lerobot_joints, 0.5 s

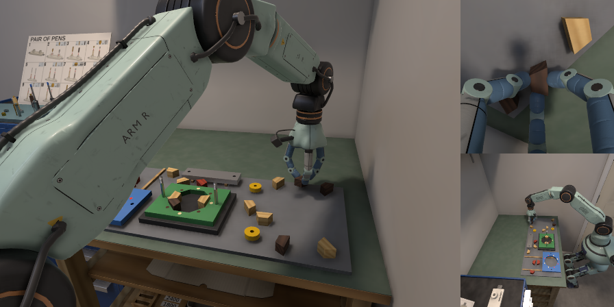R joints 23 42 65 5 64 -34, 556 -241 46, -1 0 -100, 99 16 0, 19, tips 0 -17 146, 17 11 146, -14 8 145. Torso joints 190. Base. Camera -138 -256 417, 87 27 -41, 28 -96 -4
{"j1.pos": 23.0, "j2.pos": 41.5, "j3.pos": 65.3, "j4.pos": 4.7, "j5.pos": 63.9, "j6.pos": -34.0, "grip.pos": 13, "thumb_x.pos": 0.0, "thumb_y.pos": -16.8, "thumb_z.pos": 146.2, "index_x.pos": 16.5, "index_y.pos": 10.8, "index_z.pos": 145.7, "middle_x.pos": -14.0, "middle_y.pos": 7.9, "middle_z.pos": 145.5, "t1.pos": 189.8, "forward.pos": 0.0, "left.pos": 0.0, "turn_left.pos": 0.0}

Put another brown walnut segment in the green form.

{"j1.pos": 16.0, "j2.pos": 25.7, "j3.pos": 82.9, "j4.pos": 3.4, "j5.pos": 61.7, "j6.pos": -25.9, "grip.pos": 3, "thumb_x.pos": 0.0, "thumb_y.pos": -13.8, "thumb_z.pos": 145.0, "index_x.pos": 12.7, "index_y.pos": 5.9, "index_z.pos": 143.9, "middle_x.pos": -12.1, "middle_y.pos": 7.7, "middle_z.pos": 145.3, "t1.pos": 189.8, "forward.pos": 0.1, "left.pos": 0.0, "turn_left.pos": 0.0}
